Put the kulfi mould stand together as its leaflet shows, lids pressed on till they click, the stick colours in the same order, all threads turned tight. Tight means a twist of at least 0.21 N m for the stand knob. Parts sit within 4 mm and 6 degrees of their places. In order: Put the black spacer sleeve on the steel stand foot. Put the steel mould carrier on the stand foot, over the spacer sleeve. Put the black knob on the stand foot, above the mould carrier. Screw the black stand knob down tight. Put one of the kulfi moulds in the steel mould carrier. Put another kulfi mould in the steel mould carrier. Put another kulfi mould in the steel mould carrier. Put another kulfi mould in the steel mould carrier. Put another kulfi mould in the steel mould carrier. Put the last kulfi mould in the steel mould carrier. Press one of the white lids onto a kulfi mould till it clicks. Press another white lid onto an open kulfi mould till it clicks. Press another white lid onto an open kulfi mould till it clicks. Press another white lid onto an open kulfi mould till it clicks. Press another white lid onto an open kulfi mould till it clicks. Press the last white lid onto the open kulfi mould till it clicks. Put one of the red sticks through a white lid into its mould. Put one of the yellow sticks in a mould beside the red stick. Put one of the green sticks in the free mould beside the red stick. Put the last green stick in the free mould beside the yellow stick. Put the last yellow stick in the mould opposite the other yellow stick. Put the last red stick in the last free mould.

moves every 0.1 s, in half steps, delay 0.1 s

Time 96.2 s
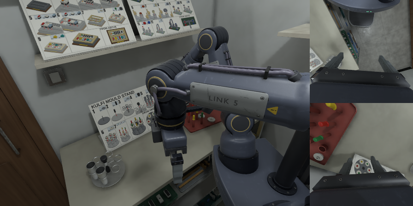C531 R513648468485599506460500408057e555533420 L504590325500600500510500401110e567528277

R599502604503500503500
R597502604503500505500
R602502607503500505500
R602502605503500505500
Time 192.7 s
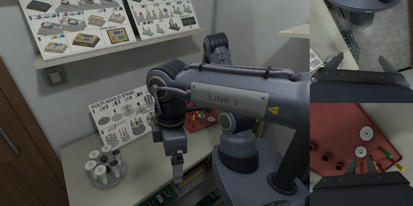C531 R569664492500600499469499405031e565543441 L504590325500600500510500401110e567528277

R500528498
R499510496502500500500
R501500498
hold
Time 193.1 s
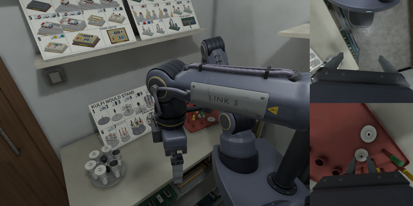C531 R569670492500600500469500405031e564548446 L504590325500600500510500401110e567528277

R502500500
R501512498
R501526498
R503532495500498500500
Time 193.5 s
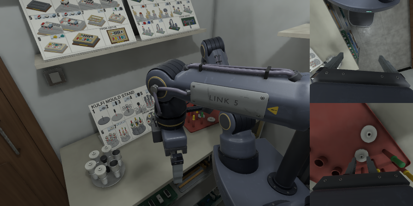C531 R569672492500600500469500405031e564548447 L504590325500600500510500401110e567528277

R501526498500496500500
R501518498500496500500
R502510500502498501469
R502502500502502501500
